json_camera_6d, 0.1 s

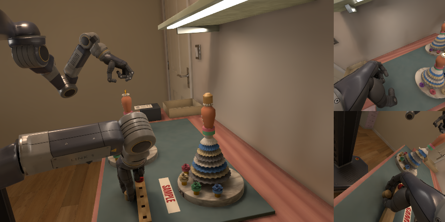R -103 220 635, 7 96 27, -36 -23 90, 24, tips 15 27 125, 24 66 125, 6 67 125, -10 40 66, -22 39 60. L -200 -123 1022, 13 99 -7, -98 12 -16, 22, tips 17 -21 107, 17 -72 108, 6 -44 74, -10 -40 66, -21 -39 60. Base. Camera 1245, -7 -96 -27
{"right": {"position": [-0.103, 0.220, 0.635], "rotation": [-0.930, 0.162, -0.330, -0.361, -0.232, 0.903], "gripper": 0.024, "thumb": [0.015, 0.027, 0.125], "index": [0.024, 0.066, 0.125], "middle": [0.006, 0.067, 0.125], "ring": [-0.010, 0.040, 0.066], "little": [-0.022, 0.039, 0.060]}, "left": {"position": [-0.200, -0.123, 1.022], "rotation": [0.152, -0.091, -0.984, -0.980, 0.119, -0.162], "gripper": 0.022, "thumb": [0.017, -0.021, 0.107], "index": [0.017, -0.072, 0.108], "middle": [0.006, -0.044, 0.074], "ring": [-0.010, -0.040, 0.066], "little": [-0.021, -0.039, 0.060]}, "base": [0.000, 0.000, 0.000]}

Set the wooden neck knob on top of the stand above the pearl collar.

{"right": {"position": [-0.103, 0.220, 0.635], "rotation": [-0.930, 0.161, -0.331, -0.361, -0.232, 0.903], "gripper": 0.016, "thumb": [0.015, 0.032, 0.125], "index": [0.024, 0.061, 0.125], "middle": [0.006, 0.063, 0.125], "ring": [-0.011, 0.040, 0.066], "little": [-0.021, 0.039, 0.059]}, "left": {"position": [-0.200, -0.123, 1.022], "rotation": [0.152, -0.091, -0.984, -0.980, 0.119, -0.162], "gripper": 0.022, "thumb": [0.016, -0.021, 0.107], "index": [0.016, -0.073, 0.108], "middle": [0.006, -0.044, 0.074], "ring": [-0.010, -0.040, 0.066], "little": [-0.021, -0.039, 0.060]}, "base": [0.000, 0.000, 0.000]}
